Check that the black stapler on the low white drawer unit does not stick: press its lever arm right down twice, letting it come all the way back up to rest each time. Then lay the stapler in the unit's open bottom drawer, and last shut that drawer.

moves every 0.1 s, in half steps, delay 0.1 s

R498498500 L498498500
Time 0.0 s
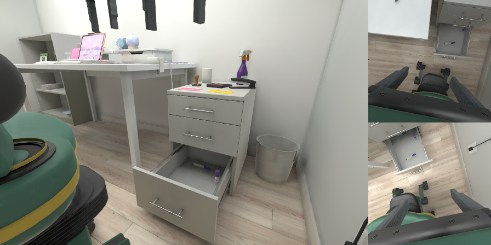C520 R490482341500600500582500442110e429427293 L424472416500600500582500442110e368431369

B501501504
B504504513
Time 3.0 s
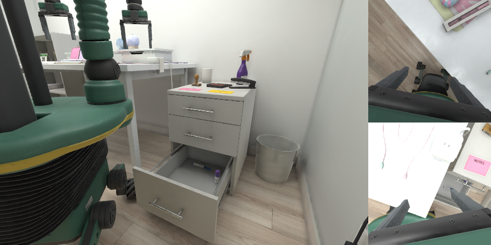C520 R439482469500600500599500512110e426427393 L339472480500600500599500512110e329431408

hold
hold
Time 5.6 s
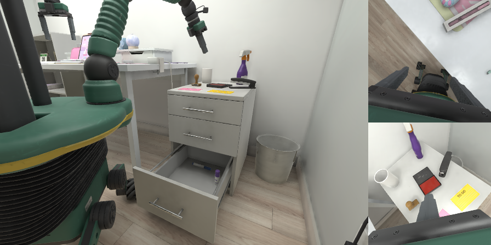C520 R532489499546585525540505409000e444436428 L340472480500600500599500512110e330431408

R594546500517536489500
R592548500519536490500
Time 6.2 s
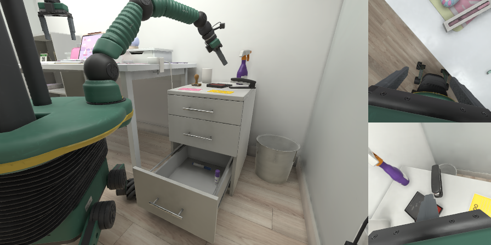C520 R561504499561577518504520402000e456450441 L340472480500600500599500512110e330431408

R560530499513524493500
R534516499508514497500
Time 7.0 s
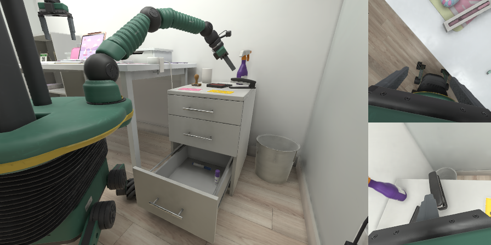C520 R570509500565574515493526404000e460456445 L340472480500600500599500512110e330431408

R506504499
R518524500
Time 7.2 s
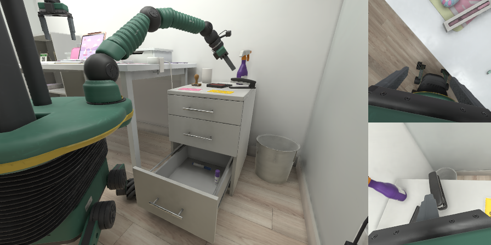C520 R570509500566574515493526404000e461457445 L340472480500600500599500512110e330431408

R524538498500502500500
R516542499
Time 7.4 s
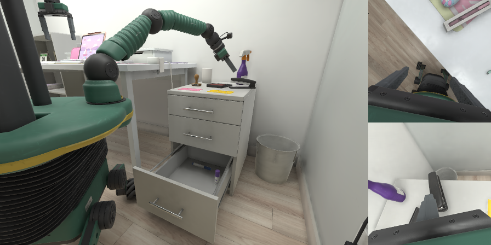C520 R573514500565574514492526404000e463460446 L340472480500600500599500512110e330431408

R506540499
R496540498
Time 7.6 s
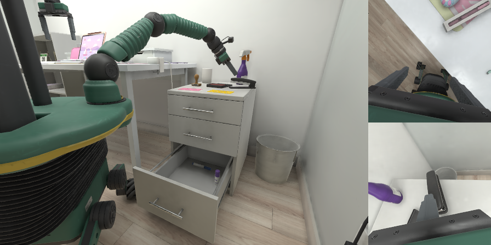C520 R574519500566574514492526404000e464461447 L340472480500600500599500512110e330431408

R492540499
R490556499
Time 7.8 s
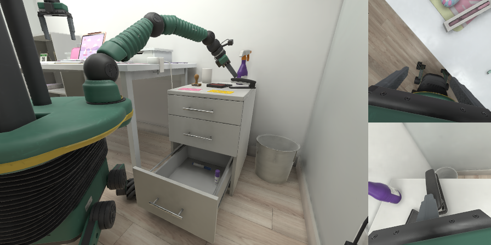C520 R574520500567573515493527404000e463461448 L339472480500600500599500512110e330431408

R492566499
R492576497
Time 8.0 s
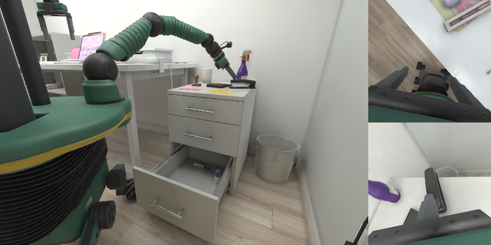C520 R573522500568571516493528404000e462462449 L339472480500600500599500512110e330431408

R494576497
R496570498
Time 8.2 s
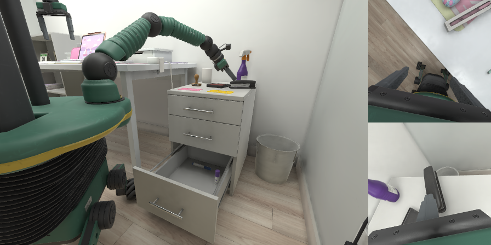C520 R573523500570570517494529404000e461462449 L338472480501600500599499512110e330431408

hold
R496570498
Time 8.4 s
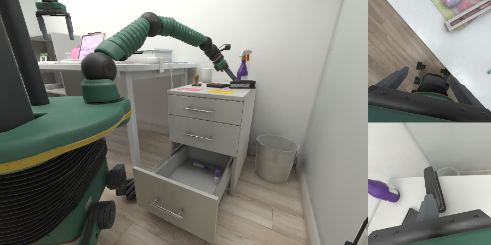C520 R573523500570569517494529404000e461462450 L338472480501600500599499512110e330431408

hold
R496566498
R498538498
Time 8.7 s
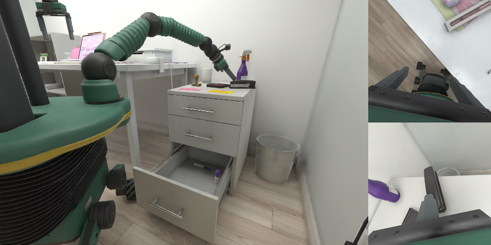C520 R573523500570569517494529404000e461462450 L338472480501600500599499512110e330431408

R502506498
R504476498
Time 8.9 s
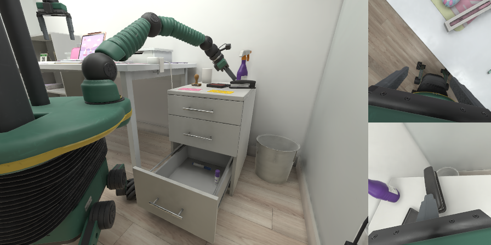C520 R573521500568571516493528404000e462461449 L339472480500600500599500512110e330431408

R504464498
R502472498
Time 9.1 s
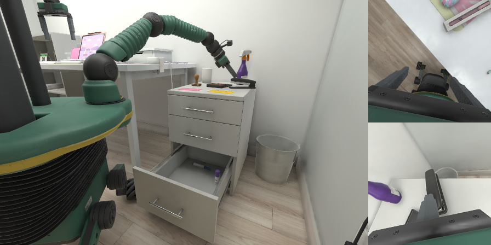C520 R574518500566573514492526404000e463461448 L340472480500600500599500512110e330431408

hold
hold
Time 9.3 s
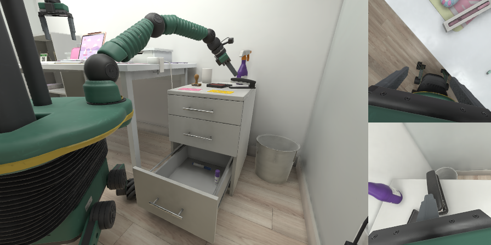C520 R574517500566574514492526404000e464461447 L340472481500600500599500512110e330431408

hold
hold
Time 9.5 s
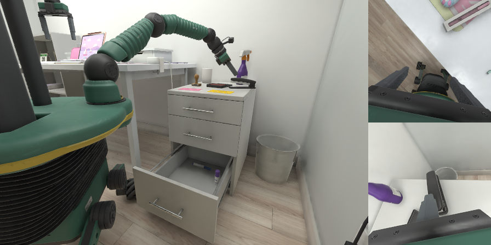C520 R574517500566574514492526404000e464461447 L340472480500600500599500512110e330431408

hold
R498494498
R496492498
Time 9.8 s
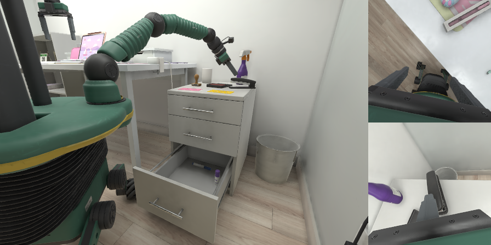C520 R574516500566574514492526404000e464461447 L340472480500600500599500512110e330431408

R496492498
R498494498
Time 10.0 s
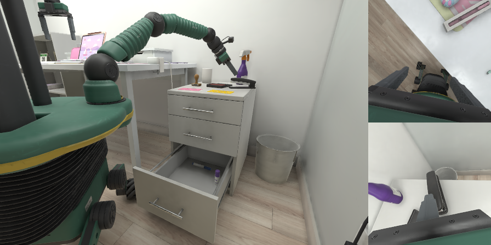C520 R574516500566574515492526404000e464461447 L340472480500600500599500512110e330431408

hold
hold
hold
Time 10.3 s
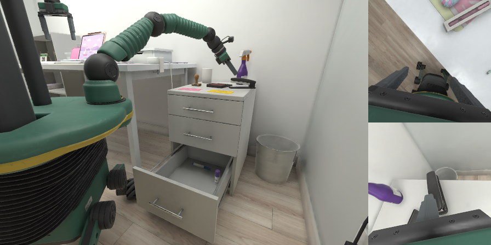C520 R574516500566574514492526404000e464461447 L340472480500600500599500512110e330431408

R496516498
R494538497
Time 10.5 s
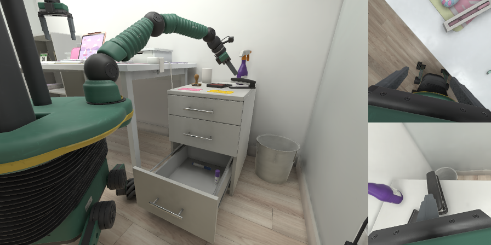C520 R574517500566574515492526404000e463461447 L340472480500600500599500512110e330431408

R492550499
R492556499
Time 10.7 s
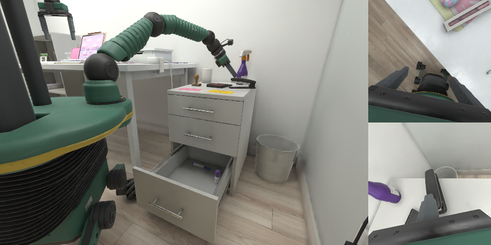C520 R573520500567573515493527404000e463461448 L339471480500600500599500512110e330431408

R492570499
R494578497
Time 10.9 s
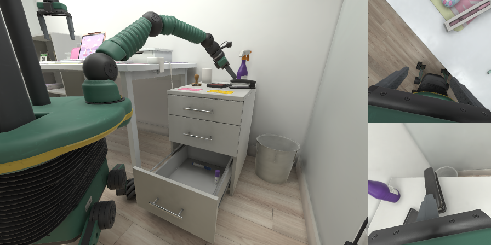C520 R573523500568572516493527404000e462461449 L339472480500600500599500512110e330431408

R496572498
hold
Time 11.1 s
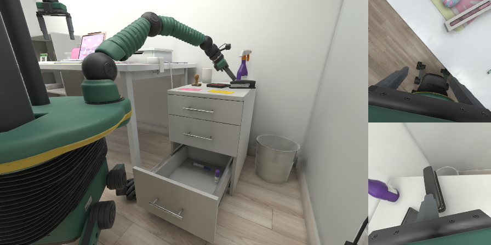C520 R572523500569570517494529404000e461461449 L338472480501600500599499512110e330431408

hold
hold
R500534498
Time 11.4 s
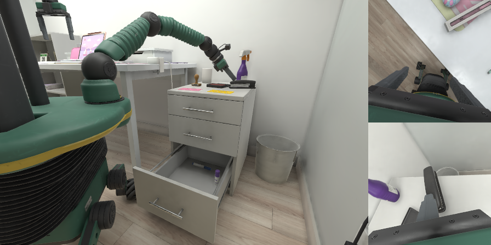C520 R572523500570570517494529404000e461462449 L338472480501600500599499512110e330431408

R504502498
R506472499
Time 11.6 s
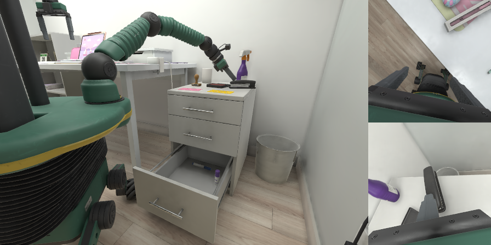C520 R573522500569571516494528404000e462461448 L339472480500600500599500512110e330431408

R506460499
R502470498
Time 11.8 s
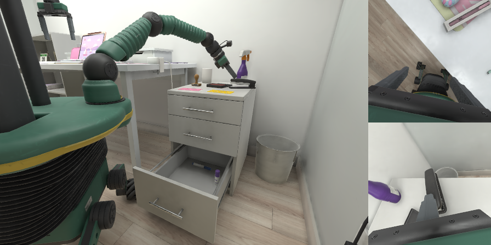C520 R573519500567573515492526404000e463461447 L340472480500600500599500512110e330431408

R500478498
hold
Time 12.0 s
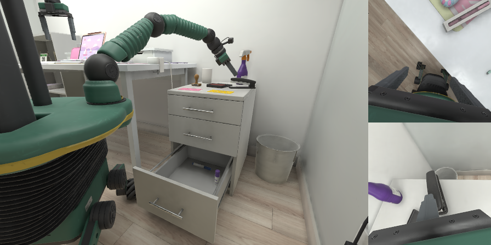C520 R574516500566574514492526404000e464461447 L340472481500600500599500512110e330431408

hold
hold
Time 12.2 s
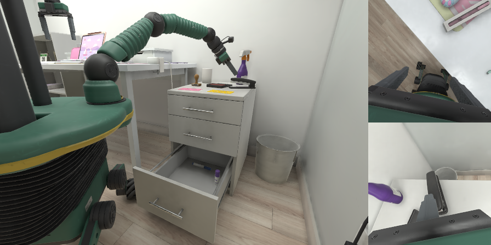C520 R574516500566574514492526404000e464461447 L340472480500600500599500512110e330431408

R513494493500500500540
R527494486500498500540
